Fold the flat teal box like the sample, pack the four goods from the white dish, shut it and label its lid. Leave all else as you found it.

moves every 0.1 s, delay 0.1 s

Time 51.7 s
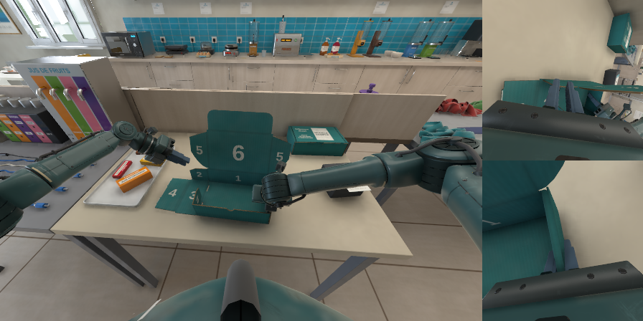C540 R525624339506587549599500487008e591549303 L449606371568570522573433489013e390563286 E500540

L517538505
L511530487e497511493
L504515475e482504483
L501505470e477500479
L504502469e479499479
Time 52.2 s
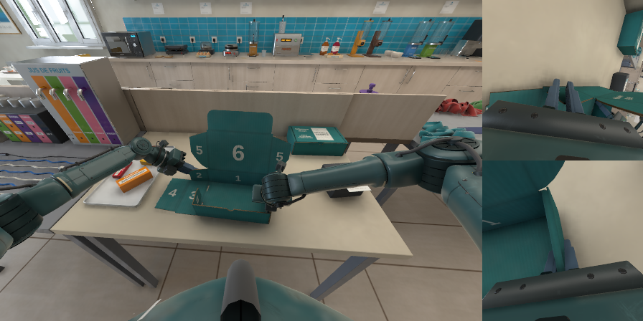C540 R524624339506587549599500487008e591549303 L454619368567571523574434490013e394569287 E500540

L511501471e485499484
L517501474e490499489
L523500480499501499500e496499496
L528500486
L531500495
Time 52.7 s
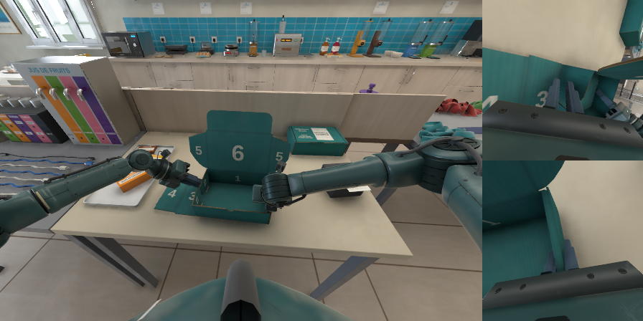C540 R524624339506587549599500487008e591549303 L462619354567571523574433490013e386568280 E500540

L531500503500500500500
L529499511
L522497515
L502484505499501502500
L480470492498502504500
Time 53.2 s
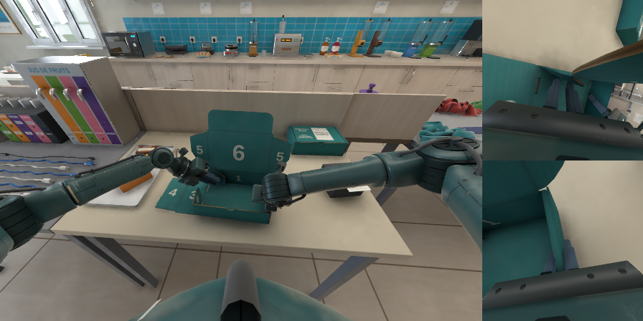C540 R525624338507587548599500486008e591549303 L476618357567571522574433490013e394570287 E500540

L464468487497503504500
L457475489496503504500
L453484493496503504500e482483486
L449490495496504504500
L448494497496504504500
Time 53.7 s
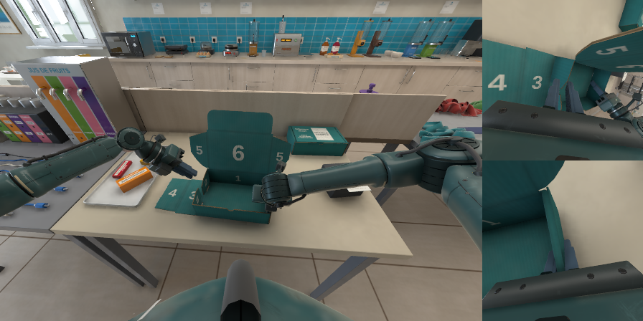C540 R524624339506587549599500487008e591549303 L455604352562577514579439490013e384561281 E500540

L448498499496503505500
L449502502497503505500
L450506504497503505500
L450510507496503504500
L454512508497503504500e505497508
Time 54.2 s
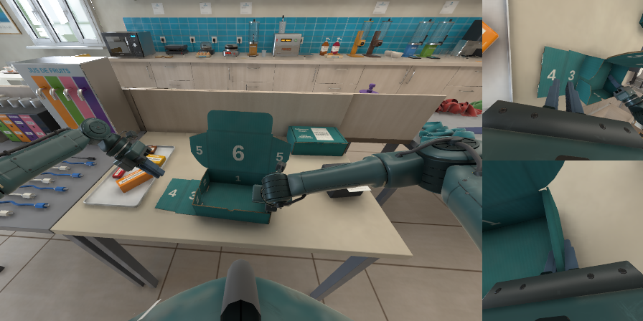C540 R525624339506587548599500487008e591549303 L427605353556583505583445489013e380557277 E500540

L473508505498501503500
L492503501
hold
hold
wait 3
R500503500502500504500 L506508499
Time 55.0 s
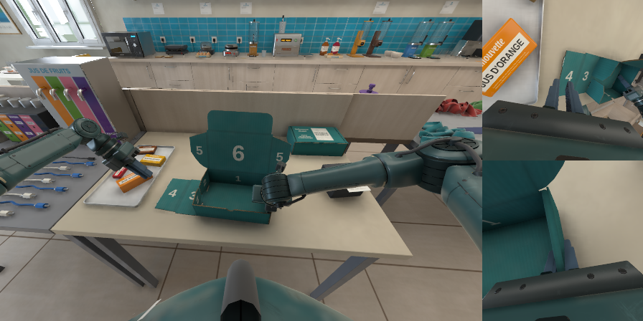C540 R525624339506587548599500487008e591549303 L417608354554584502584447489013e382557279 E500540

R500503500503500508500 L512516498
R501503500503500510500 L511519498
R501503500503500510500 L506520499
L505518499
L508513499
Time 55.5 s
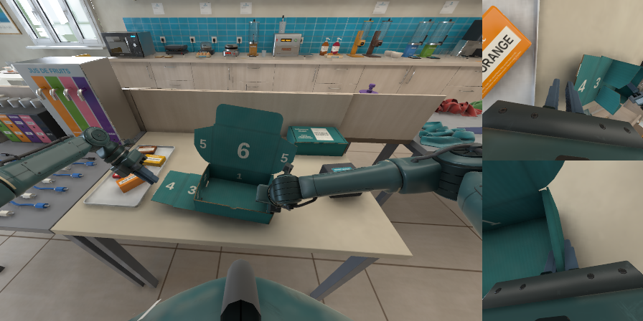C540 R525624338494586550598514487008e598551299 L421615353553585502584447489013e382560279 E500540

L516506498
L522500497
R499503501501501496500 L518495498
R499503500500501492500 L511491499
R498503501500500491500 L511488499
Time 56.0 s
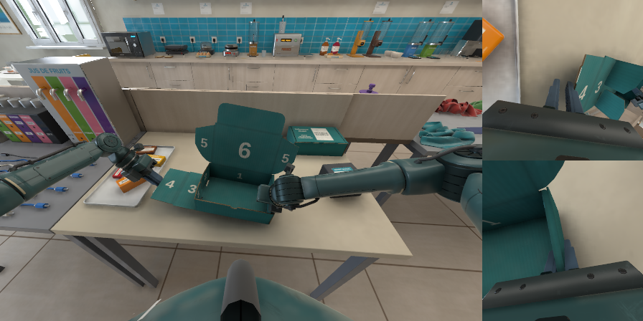C540 R525624338496587550598512487008e597551299 L428618352553585502584448489013e383561279 E500540

R498503501501500491500 L510487499500501500500
R498502501 L506491499
hold
R499503501501500499500
hold
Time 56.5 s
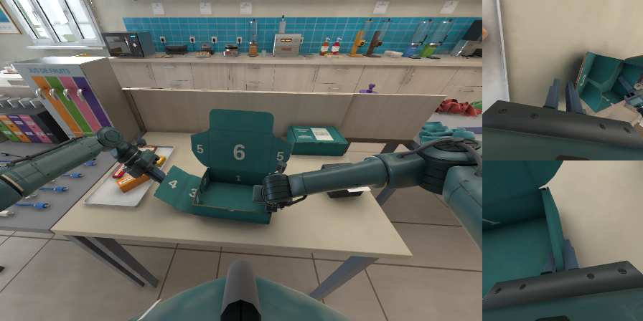C540 R525624338506587549599501487008e591550303 L432613352553585502584447489013e383560279 E500540

hold
L505489500503498496540
L511478499506495493540e489493488
L518475497507494495540
L525478496508494497535
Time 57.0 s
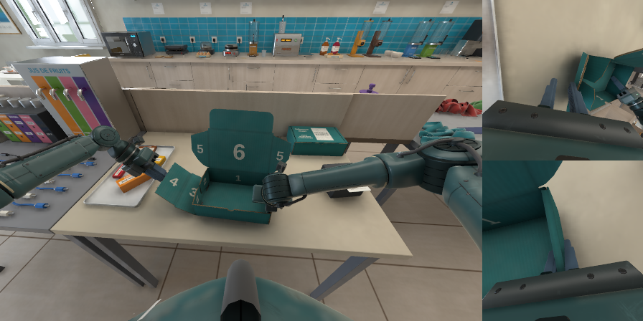C540 R524624339505587549599501487008e591550303 L434608351557582508582444489028e381559276 E500540

R500503500 L532485497509494498500
L534492498509494499500
L537497497509494499500
L538500497509493498500
L535503498509494498500
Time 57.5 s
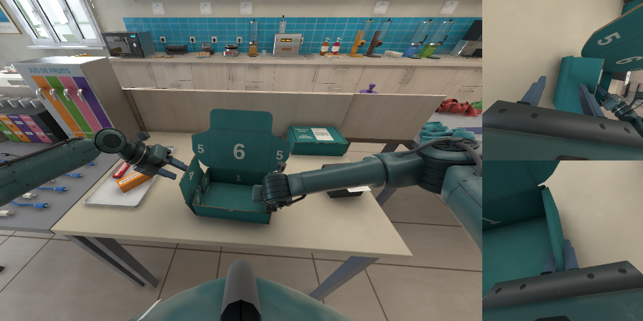C540 R525624338506587548599500487008e591550303 L451601350557577528582443489063e378558273 E500540

L530506499508495499500
L526512498506496500500e506504508
L522516497504498501500e508506509
L515518498502499504500
L508521499501500507500
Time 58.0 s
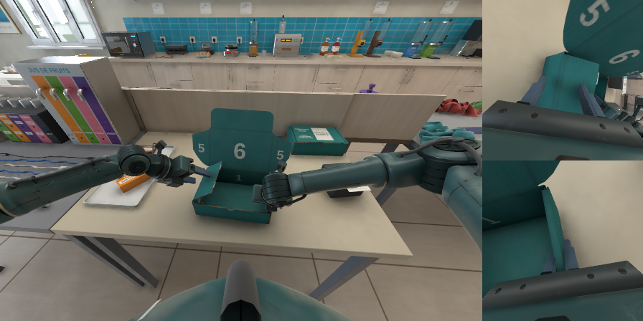C540 R525624338507587548599500486008e591550303 L467605349555572543582444489062e381561276 E500540

L504520500501500512500
L501519500502500516500
L499516500502500518500
L497513501502500519500
L497513501502500519500
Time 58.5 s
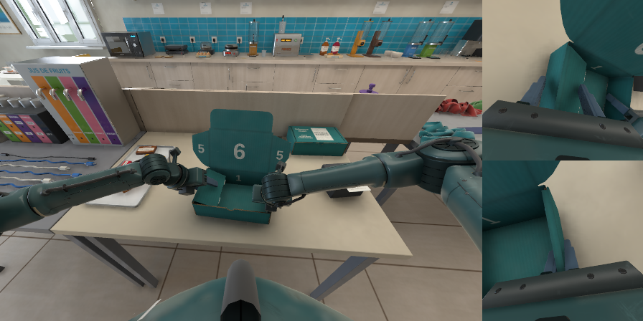C540 R525624339507588548599500486008e591550303 L469615348537581546593464487063e387564282 E500540

L496514501502499519500
L495512501502499518500
L496509501502500516500
L497505501501500510500
hold
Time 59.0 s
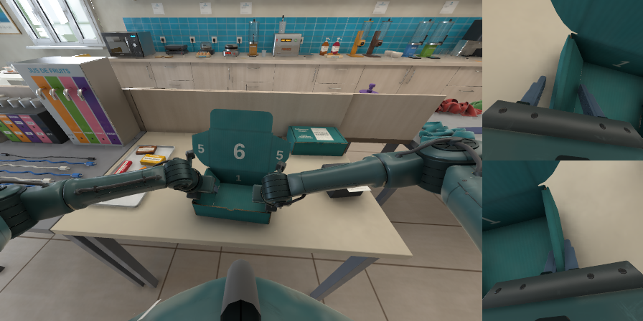C540 R525624339507587548599500486008e591550303 L468621349509587549599497487063e395565290 E500540

hold
hold
L500500501500500500460
L500500501501500500460
L500500501501500500460
L499501500
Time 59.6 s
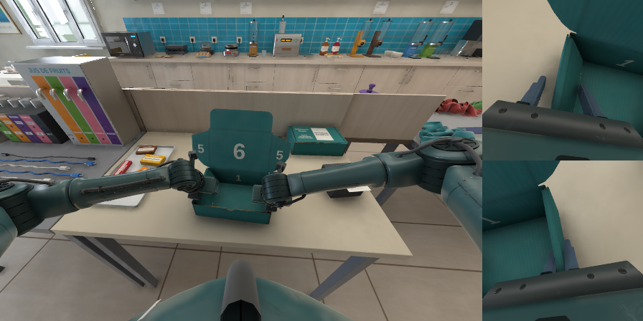C540 R525624339507587548599500487008e591550303 L467621349507586550599500487063e396565291 E500540

hold
L500501500500500500460
L500500500500500500460
L499500500500500500462
L499500501e500495502
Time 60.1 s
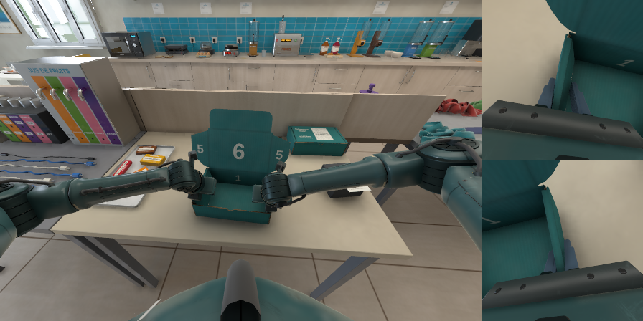C540 R524624338506587549599500487008e591549303 L467621349507586550599500487026e396565291 E500540

Le502496503
hold
L506500498
hold
L506498498
L506497498
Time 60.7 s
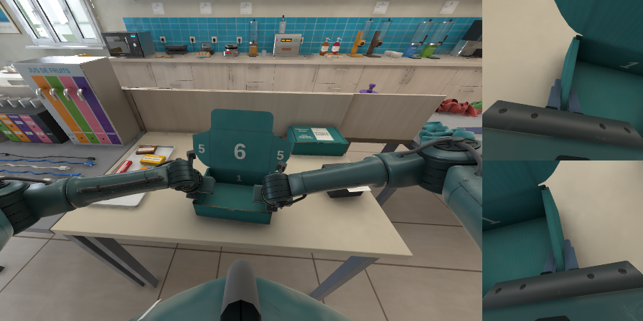C540 R525624338507587548599500486008e591549303 L466621349506586550599501488009e396564291 E500540

L506496498
L506496498499501499500
R498502501502500499500
hold
hold
R497502501502500498509 L503500499499501498509
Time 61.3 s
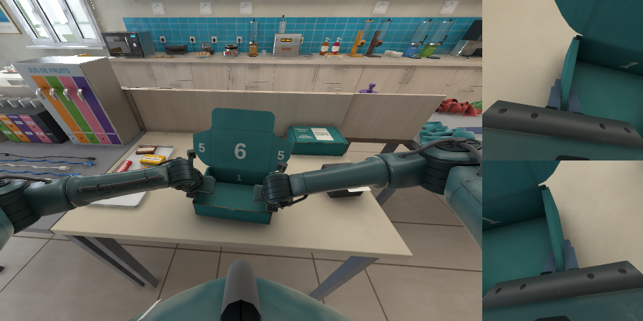C540 R525624338506587548599501487008e592549302 L466620349505586551599502488009e396563291 E500540

L501503499
R498504501 L501508499
R498507501 L502512500
R498509501502500500509 L502515499
R498511500 L502517499499501500509
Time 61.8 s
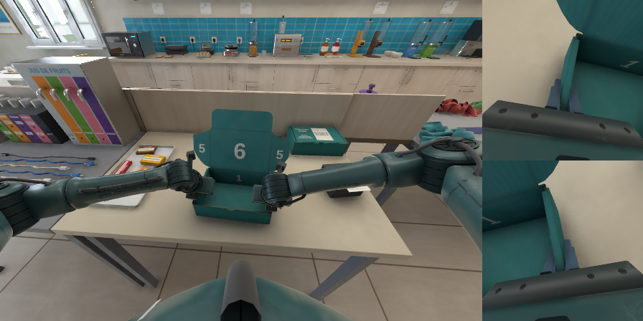C540 R525624339507587548599500486009e591550303 L466622350506586550599501487010e395565291 E500540

R498513500 L502517499
R498515500 L502517499
hold
L502516500
hold
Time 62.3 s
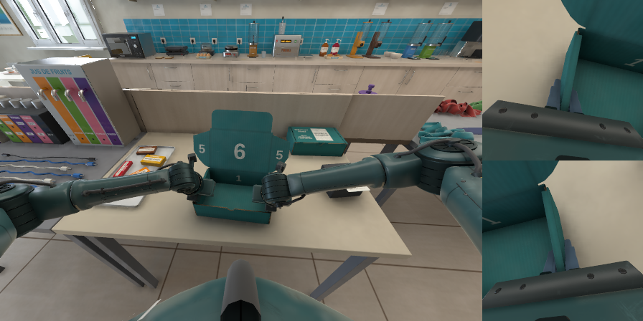C540 R525625340507587548599500486010e591550304 L465624350505587549599501487010e396566292 E500540

hold
hold
R498519501 L502519501
R498522501 L502522501
R498523500 L502523501
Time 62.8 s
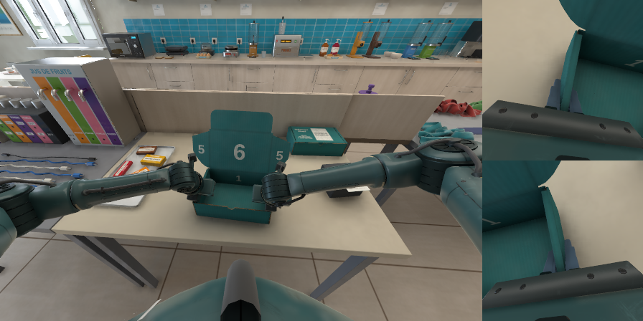C540 R525625340507587548599500486010e591550304 L466624350506587549599501487010e396566292 E500540

hold
R500503504500500500500 L500503504499500500500
R500503504500500500500
L500503504
hold
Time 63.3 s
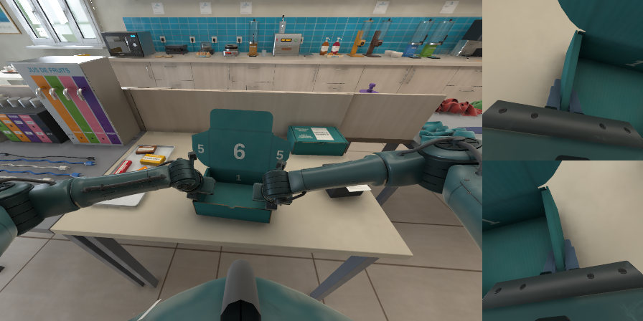C540 R525624339506588546599500486010e591549303 L466623350505588547599501487010e396565291 E500540

hold
L500509500
R499506500 L500513500
R499507500 L500517500
L500521500
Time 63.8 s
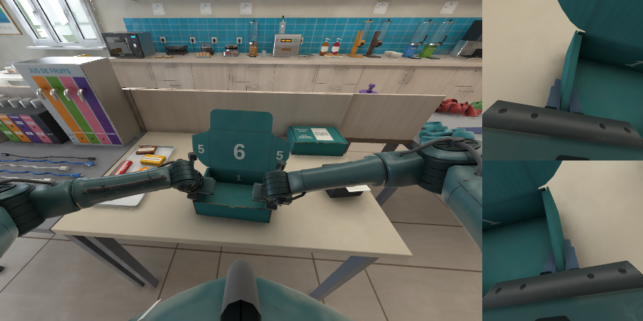C540 R525624340506588547599500486010e591550303 L466624350505588548599501487010e396566291 E500540

L500523500
L500525500
hold
hold
L500524501
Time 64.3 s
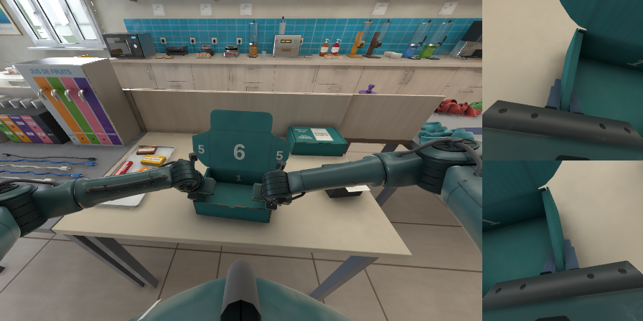C540 R525624340506588547599500486010e591550304 L465625351505589546599501487010e397566292 E500540

hold
hold
L500525501
L500527501
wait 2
R499506500501500499521 L500515501503500499490
R499503500 L500505501
R499493500 L500503501
R500479500501500500500
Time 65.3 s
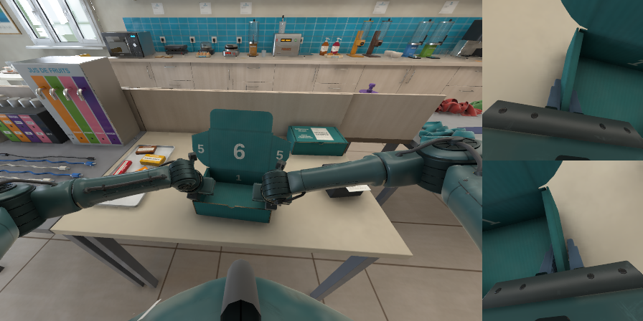C540 R525624339507588547599500486024e591549303 L465624349505589546599501487009e397566291 E500540

R500464500
R502457499 L501504501
R514463498 L505504501502496500500
R524473497 L510504502502493500500e512502508
R518487498 L514504502502491500500e516504510
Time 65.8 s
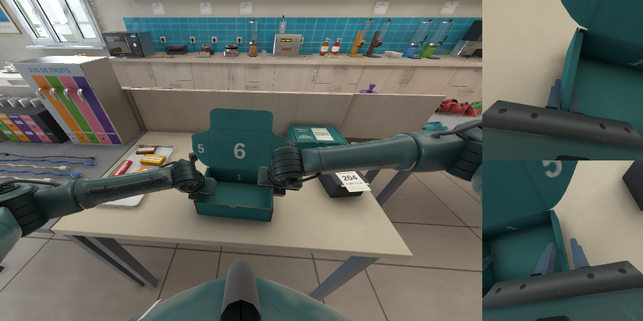C540 R529605338506588548599500486031e596540301 L467624350504588547600501491009e398566291 E500540

R507497499 L513504501502491500500
L508504501
R500501501
hold
hold
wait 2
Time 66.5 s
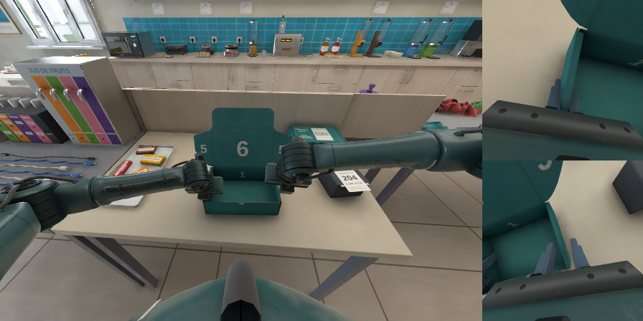C540 R532603338506588548599500486031e600538298 L471624350500588547600501499009e403567295 E500540

hold
R500502501
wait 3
B501501500
B506506500
L500504501502499500500 B512513500
B518519500
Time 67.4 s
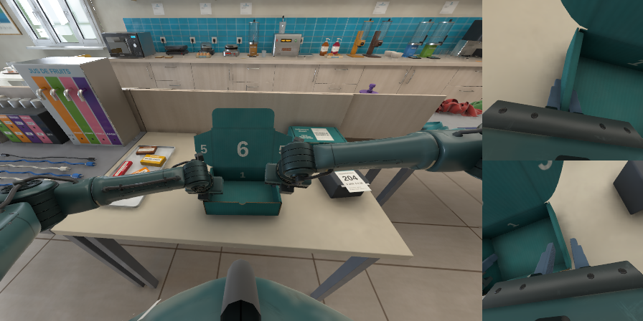C540 R532603338506588548599500486031e600538298 L471624350500588547600501499009e403568295 E500540

L498504502 B524524500
R500501501 L499504502502500500500 B528528500
B531532499
B532533499
B533534500
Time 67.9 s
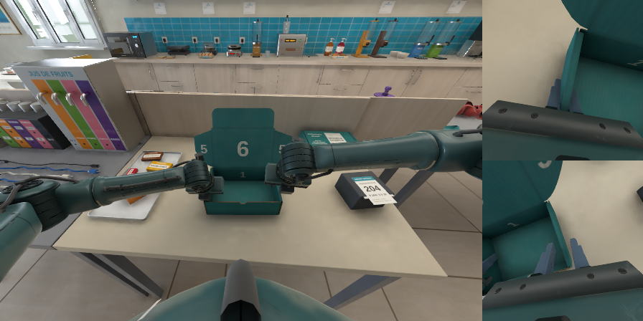C540 R532603338506588548599500486031e600538298 L471624350500588547600500501009e403568295 E500540

B532533500
B530531500
B528528500
B523524500
B518519499
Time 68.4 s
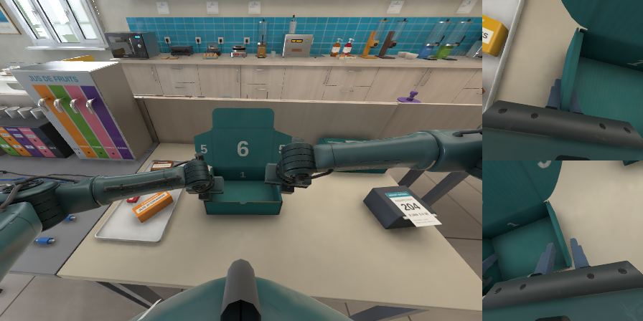C540 R532603338507588547599500486031e601538298 L471624350500589546600500501009e404568295 E500540

B512513499
B506506500
hold
hold
R507495503497506504510 L500500500500500500540 B500500500
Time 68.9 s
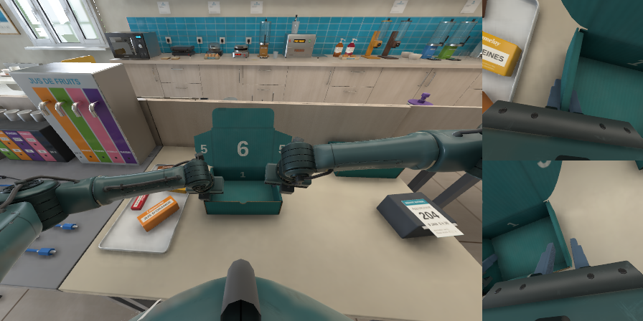C540 R532603338507588547599500486031e600538298 L471624350499588547600500501009e403568295 E500540

R513491506494512507500 L501498499499500500540
R516489507494514509500 L501489500501500500540
R516489507494514509500 L501479500501500500540
R516488507493514509500 L500465500500501500540
R516489507493514509500 L497458499498504501538
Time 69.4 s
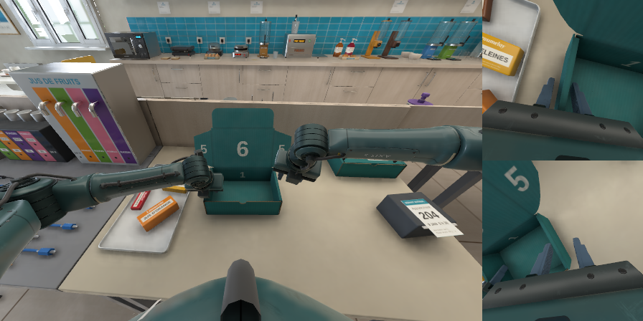C540 R539599341504592538594510467041e606537293 L471620349499589546600500501037e403566296 E500540

R516489507494514508500 L490463495495509503500
R516489506494514508500 L483473490492513503500
R516489506493514509500 L476485485490515503500e478483488
R516489507493513509500 L471496482490515504500e476486484
R516489507494513508500 L469501481490515504500
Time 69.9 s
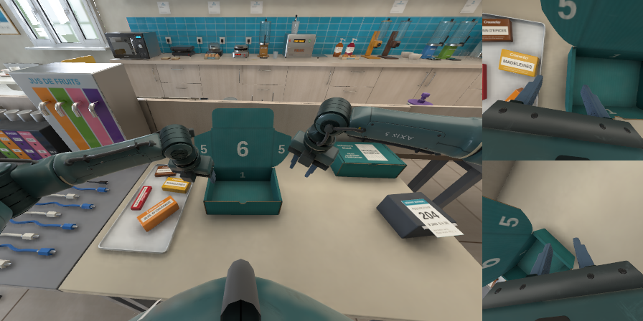C540 R548592345496597525577519439041e612536288 L463602344504594534598503479075e393554291 E500540

R515489507494514508500 L468503481490515504500
R514488508494514509500 L468503481490515504500
R513486509493514509500 L469502481491515504500
R510485509493514508500 L469502481491515504500
R507484510494514508500 L469503481490515504500
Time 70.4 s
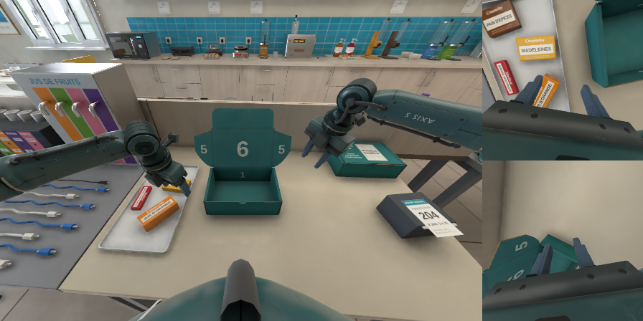C540 R556586349486598516557521420041e614536285 L447603334504598517589504454075e384552282 E500540

R504484510494514508500 L469503481490515504500
R501483511494514509500 L471502482491514504500
R497484511494513509500 L483501489494509503500
R495484511493513508500 L494501497
R494484511493514508500
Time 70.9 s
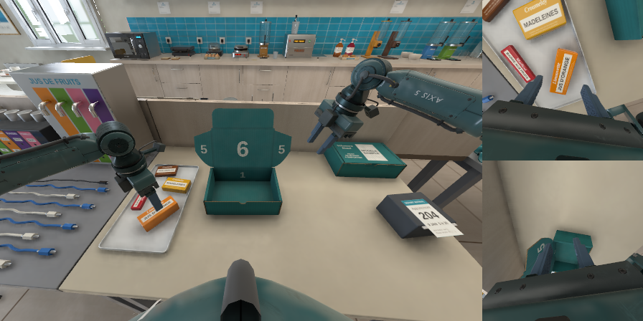C540 R557577355473596510530518406041e613535287 L433604325500600500574500433075e378550275 E500540

R493484511494514509500
R493484511494514509500
R494486510494513508500
R496492506497508505500
R498497502
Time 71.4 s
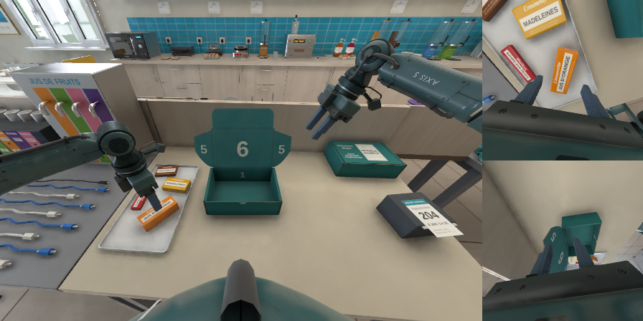C540 R554568361460592506502508400041e608533291 L432605325500600500574500433075e378550275 E500540

R500500500500500500500
hold
L500504500500500500497
L502522500
L504541500500500500497
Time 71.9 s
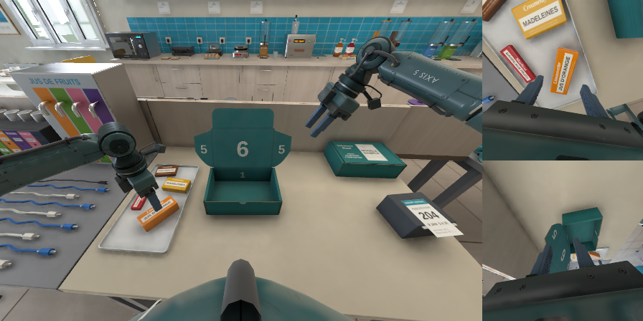C540 R553567361459591507500507400041e608533292 L432606325500600500574500433072e378550275 E500540

R500500501 L502541500
L501529500500500499497
L500518499e501504500
Re500496499 L500511499500500500497e500500500
L500504501
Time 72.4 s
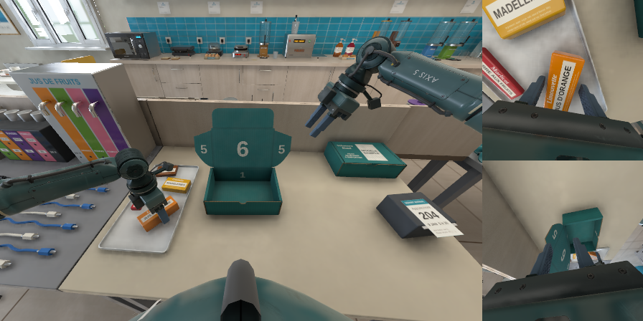C540 R553567362459591507500507400041e607533292 L433623325500600500574500433063e379556275 E500540

L500501501501500500497
L500500500
L500500499500500500497
hold
L500500500500500500497
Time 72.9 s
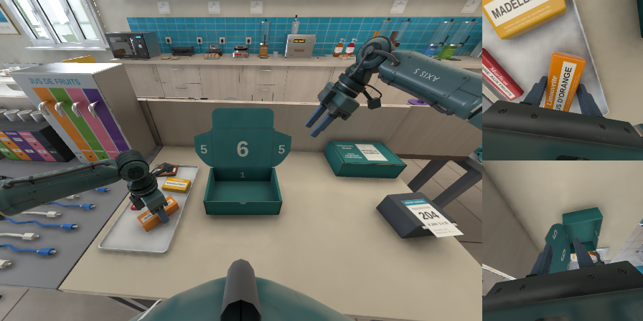C540 R553567362459591507500507400041e607532292 L433624325500600500574500433057e379556275 E500540

hold
L500500500500500500497
hold
L500500500500500500497
hold
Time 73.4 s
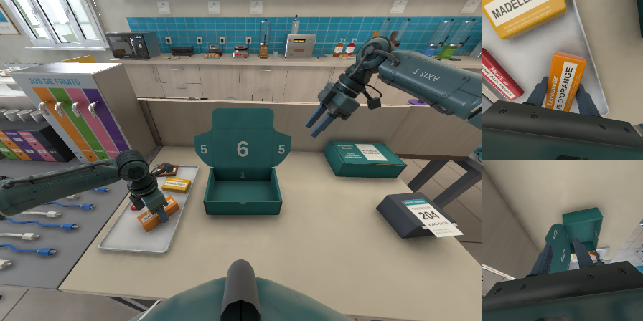C540 R553567362459591507500507400041e608532292 L433624325500600500574500433048e379556275 E500540

L500500500500500500497
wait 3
L500497500
L500491500
L500473500500497500500
L502456501500494500500
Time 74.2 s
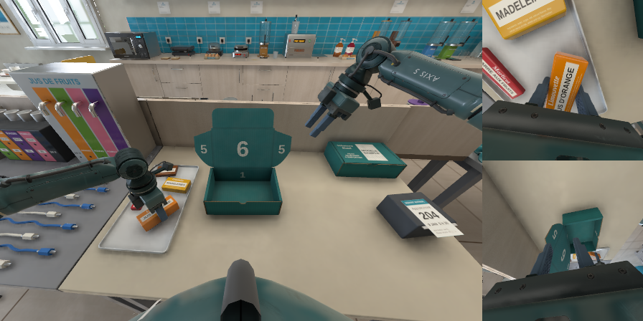C540 R553567362459591507500507400041e608532291 L433621325500600500575500433047e379556275 E500540

L512453505500491500500
L523461509500487500500
L536477515500485500500
L545492518499485500500e532499537
L548499519499485500500
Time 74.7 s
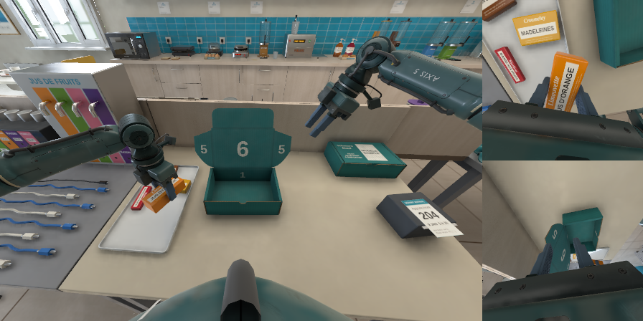C540 R553567362459591507500507400041e608532292 L446602330500600500587500451047e384551283 E500540

L548499520500484500500
L549499520501484500500
L549499520501485500500
L548500519501485500500
L547502519501485500500e545498520
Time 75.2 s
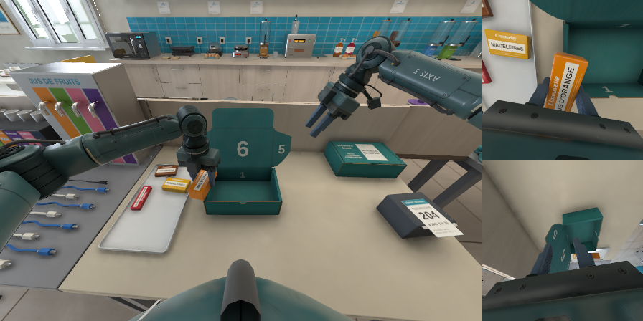C540 R553567362459591507500507400041e607532292 L472602341500600500598500479047e407552301 E500540

L541512517500486499500
L534526514500488499500
L519540508501493500500
L506546503501498500500
L499536501
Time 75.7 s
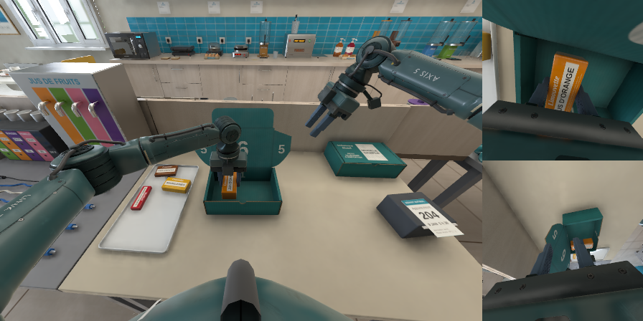C540 R553567362459591507500507400041e607532292 L490618348499600500600501500047e428559307 E500540

L499520500
L500508500
L500504500
hold
hold
